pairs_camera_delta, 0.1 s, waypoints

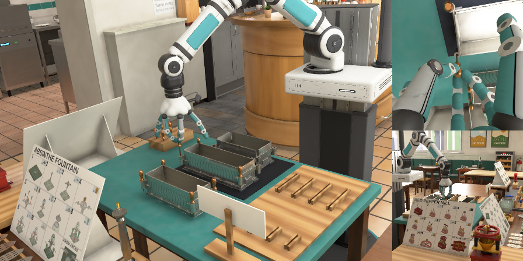R -61 25 1393, 8 94 34, -28 35 -89, 7, tips 0 -10 145, 90 -29 145, 7 10 146, -7 9 145, -89 -29 145. Base. Camera 1497, -9 -93 -37

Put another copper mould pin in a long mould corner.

position x=+1 y=+5 z=+1 grip=+1 thumb thumb_x=+0 thumb_y=+23 thumb_z=-17 index index_x=+0 index_y=+0 index_z=+0 middle middle_x=-14 middle_y=-18 middle_z=-15 ring ring_x=+14 ring_y=-19 ring_z=-17 little little_x=+0 little_y=+0 little_z=+0 | base forward=+0 left=+0 turn_left=+0.0
